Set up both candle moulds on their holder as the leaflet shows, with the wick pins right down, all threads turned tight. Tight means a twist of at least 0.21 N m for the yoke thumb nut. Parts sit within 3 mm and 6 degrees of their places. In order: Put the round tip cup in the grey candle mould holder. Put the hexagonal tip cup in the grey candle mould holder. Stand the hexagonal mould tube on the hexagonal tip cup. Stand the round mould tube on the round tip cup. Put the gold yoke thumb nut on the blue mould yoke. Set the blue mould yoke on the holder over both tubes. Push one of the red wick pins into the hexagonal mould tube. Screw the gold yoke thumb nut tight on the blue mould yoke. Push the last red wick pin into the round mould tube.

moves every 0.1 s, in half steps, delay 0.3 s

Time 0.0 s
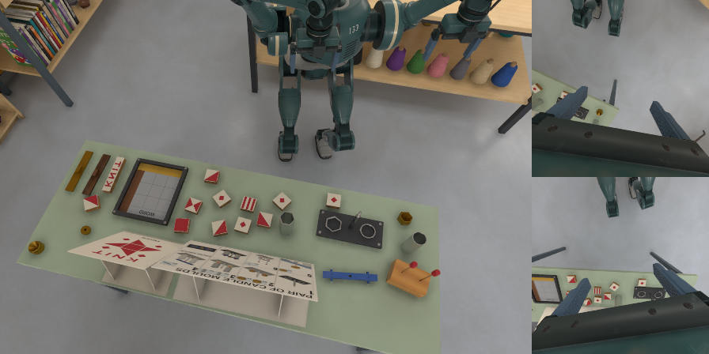C563 R533686434500600500600500506110e482654484 L631680438500600500600500507110e659660498

hold
R500496500 L500496500
R500484500e500484500 L500484500e500484500
R500468500e500466500 L500468500e500466500
R500454500e500456500 L500454500e498456499
R500446500e504456500 L500446500e494454499
R500450500e503458499 L498450499e496456500
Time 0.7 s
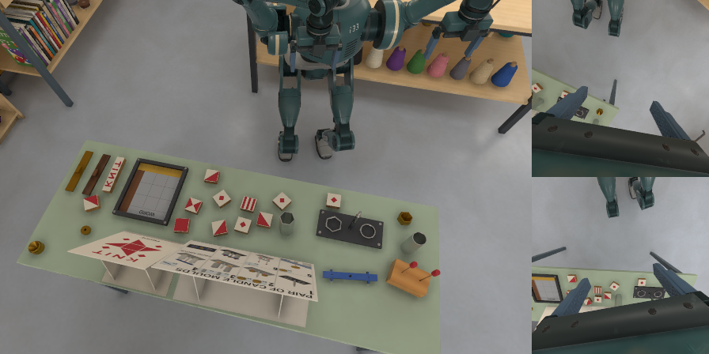C563 R533684434500600500600500506110e482653484 L631678438500600500600500507110e659659498

R500458500e500458500 L500458500e500458500
R500460500e498458499 L500460500e502458501
R500458500e500458500 L500458500e502458501
R500458500e500458500 L500458500e500458500
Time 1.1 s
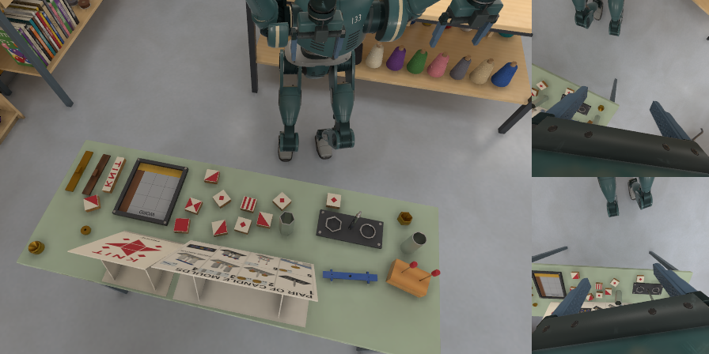C563 R533673434500600500600500506110e483643484 L630667438500600500600500507110e658649498

R500460500e500458500 L500458500e500460500
R500466500e497458501 L500466500e503460502
R500478500e496466500 L500478500e508468502
hold
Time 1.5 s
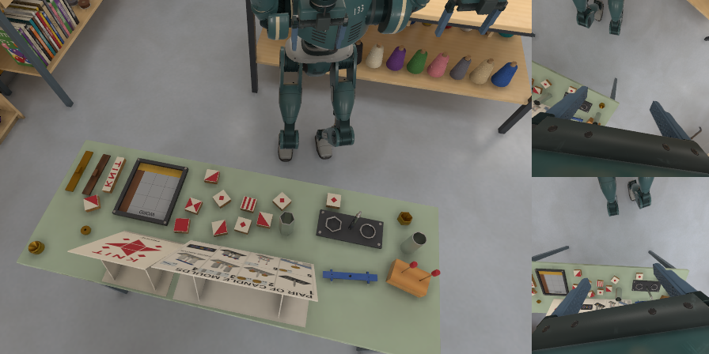C563 R533664434500600500600500506110e483634484 L631658438500600500600500507110e658640498

L500500500
hold
hold
hold
